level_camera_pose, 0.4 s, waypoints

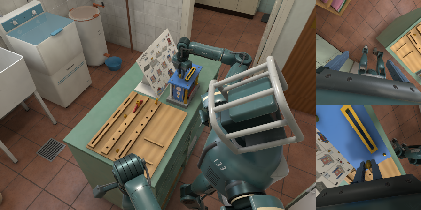R 128 885 1018, 0 100 0, 65 0 -76, 19. L -73 708 243, 0 100 0, -6 0 100, 110. Base. Camera 1108, -1 75 66, 100 1 0
R532721504500600500565500424019 L482677311500600500494500600110 B500500500

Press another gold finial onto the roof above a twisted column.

R557719530500600500585500447008
